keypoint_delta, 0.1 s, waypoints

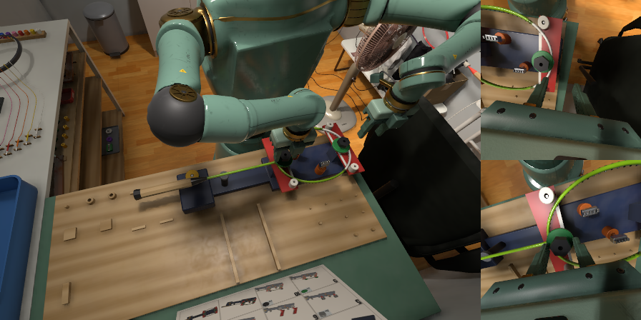R 154 598 355, 0 100 0, 97 0 24, 46. L 398 540 404, 0 100 0, 98 0 17, 47. Base. Camera 733, 3 87 49, 100 -3 0

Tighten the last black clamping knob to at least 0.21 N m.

R500499500505501486495501514 L500500498500500504500500503 B500500500
